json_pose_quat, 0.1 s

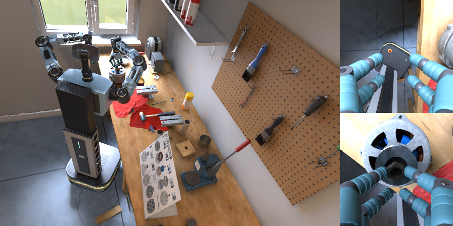R 490 -4 166, 0 0 -100, -20 -98 0, 20, tips 18 -19 131, 19 18 131, -19 12 129, -19 -12 129. L 398 181 200, 2 2 -100, 51 -86 0, 36, tips 19 26 131, 19 -26 131, -19 -26 131, -19 25 131. Base. Camera -919 -617 1281, 69 3 -72, 24 -95 19
{"right": {"position": [0.490, -0.004, 0.166], "rotation": [0.001, -0.995, 0.100, 0.002], "gripper": 0.020, "thumb": [0.018, -0.019, 0.131], "index": [0.019, 0.018, 0.131], "middle": [-0.019, 0.012, 0.129], "ring": [-0.019, -0.012, 0.129]}, "left": {"position": [0.398, 0.181, 0.200], "rotation": [0.005, -0.964, -0.264, -0.011], "gripper": 0.036, "thumb": [0.019, 0.026, 0.131], "index": [0.019, -0.026, 0.131], "middle": [-0.019, -0.026, 0.131], "ring": [-0.019, 0.025, 0.131]}, "base": [0.000, 0.000, 0.000]}

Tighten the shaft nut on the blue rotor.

{"right": {"position": [0.489, -0.010, 0.166], "rotation": [0.000, -0.998, -0.059, 0.003], "gripper": 0.018, "middle": [-0.019, 0.010, 0.128], "ring": [-0.019, -0.010, 0.129]}, "left": {"rotation": [0.006, -0.964, -0.264, -0.011], "middle": [-0.019, -0.025, 0.131], "ring": [-0.019, 0.025, 0.130]}}
